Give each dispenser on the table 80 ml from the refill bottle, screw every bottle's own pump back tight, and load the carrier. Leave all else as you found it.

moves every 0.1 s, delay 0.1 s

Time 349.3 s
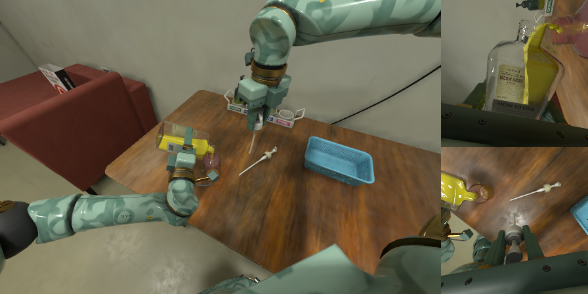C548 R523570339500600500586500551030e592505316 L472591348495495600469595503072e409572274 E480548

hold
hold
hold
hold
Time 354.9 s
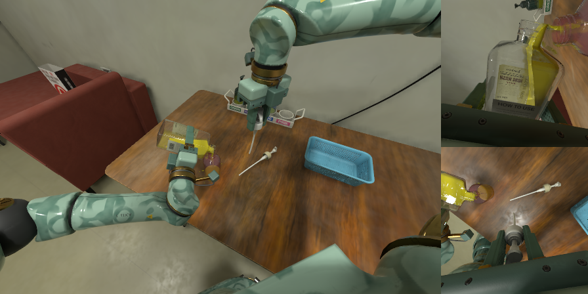C548 R523570339500600500586500551030e592505316 L473590348496495600464593503072e409571274 E480548

hold
hold
hold
hold
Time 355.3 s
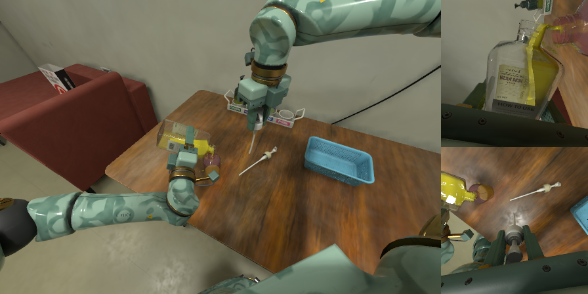C548 R523570339500600500586500551030e592505316 L473590348496495600464593503072e409571274 E480548

hold
hold
hold
hold
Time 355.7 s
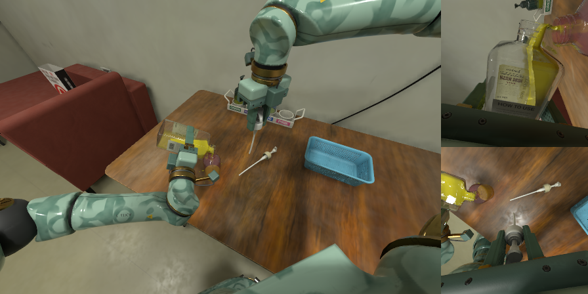C548 R523570339500600500586500550030e592505316 L473590348496495600464593503072e409571274 E480548

hold
hold
hold
hold
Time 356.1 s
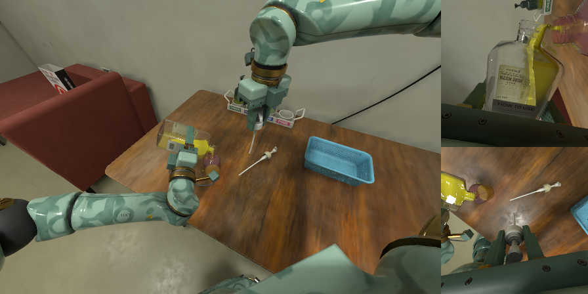C548 R523570339500600500586500550030e592505316 L473590348496495600464593503072e409571274 E480548

hold
L499502499500501496500
L497506500500501492500
L496509500499500488500
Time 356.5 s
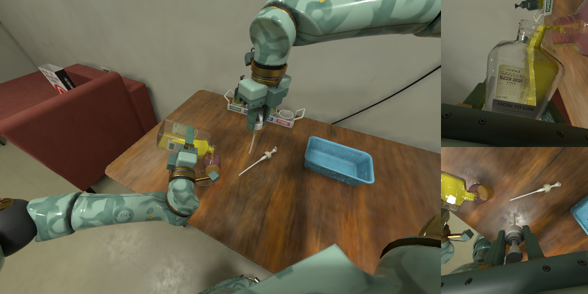C548 R523570339500600500586500550030e592505316 L473591348496496600466594503072e409571274 E480548

L496511500499500486500
L497508500499500488500
L498505499500500493500
L499501499500500497500
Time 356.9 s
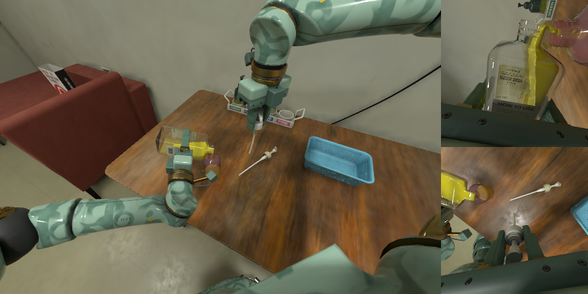C548 R523570339500600500586500551030e592505316 L471595348495498600483599502072e408575272 E480548

hold
L500499500
L499501500500500498500
L499505500499500493500
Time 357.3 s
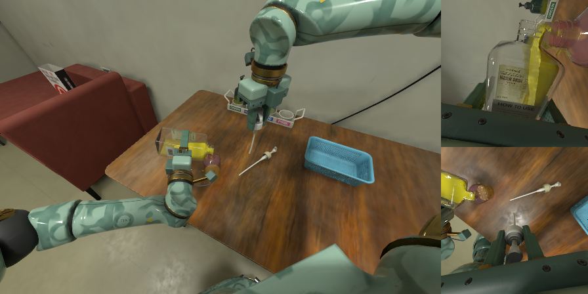C548 R523570339500600500586500550030e592505316 L471595348495498600485599502072e408575271 E480548

L498509499499500488500
L498514499498501481500
L497518500498501476500
L496519500498500473500e500512490
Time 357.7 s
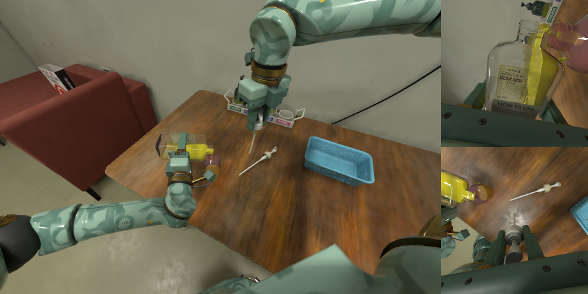C548 R523570339500600500586500551030e592505316 L470600348496501600507600499072e408580268 E480548

L495518500498500473500
L493516500497501472500
L491514500497501472500
L490512500497500473500
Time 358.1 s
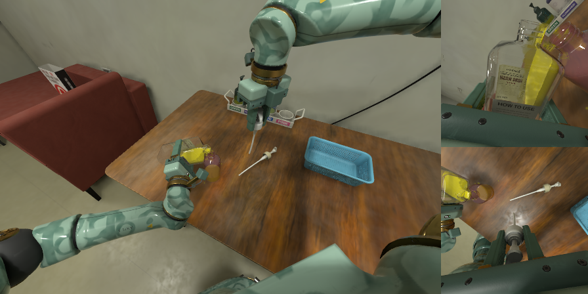C548 R523570339500600500586500550030e592505316 L468607348497506600542591496072e407584265 E480548

L490510500498500473500
L491509500498500473500
L492508500498500473500
L493506500498500473500
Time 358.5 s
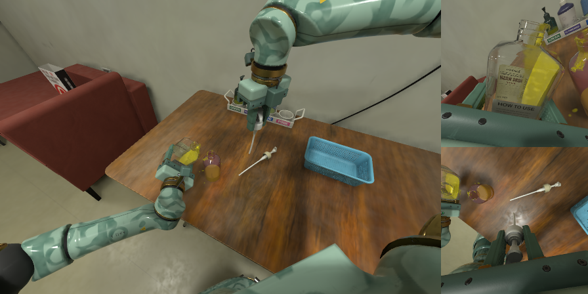C548 R523570339500600500586500550030e592505316 L464612349500511599577563493072e404588258 E480548

L495504500498501473500
L496503500498500473500
L495503500498499474500e497504492
L492503501498497477500
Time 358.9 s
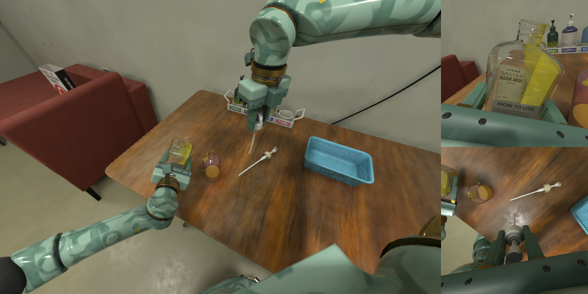C548 R523570339500600500586500550030e592505316 L462614349504513599594533492072e402589254 E480548

L489505502499495481500
L488507502500494486500
R498500500 L491508501500494491500
R490500501500499500500 L495507500500496496500
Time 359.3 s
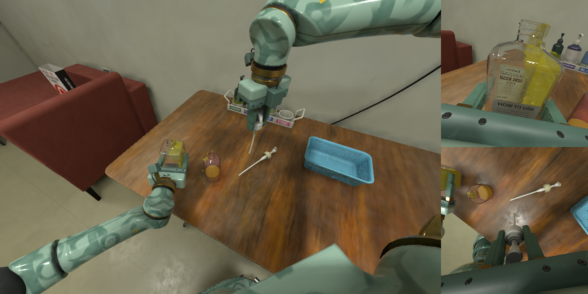C548 R523570339500600500586500550030e591505316 L457617350501513599600503498072e403593251 E480548

R479499501500498500500 L498506500500499499532
R463499503501497500500 L499502500500500500500
R451499504501496500500 L500500497
R446500505500496500500 L500498488
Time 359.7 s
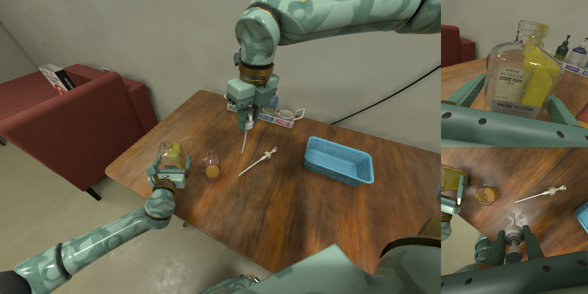C548 R515570340500600500585500553030e583504319 L456619350499513599600501501104e404594250 E480548

R449500504500496501500 L501497477
R460499503501497501500 L502496465
R474499501501498501500 L506495458
R487499501 L517496462500501499500
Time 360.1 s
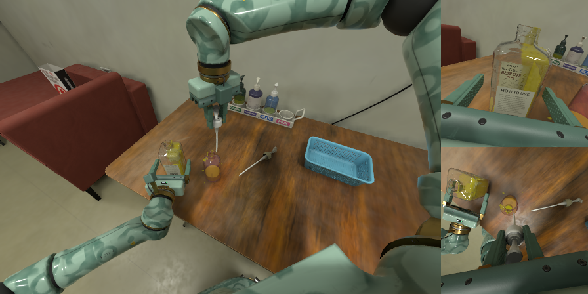C548 R493570342500600500582500557030e562504324 L457618339499514599600501501104e400596242 E480548

L529498472500502500500e508510492
L543501484501504500500e521513505
Re500497498 L551503493501504500500e531514511
L554504497500505500500
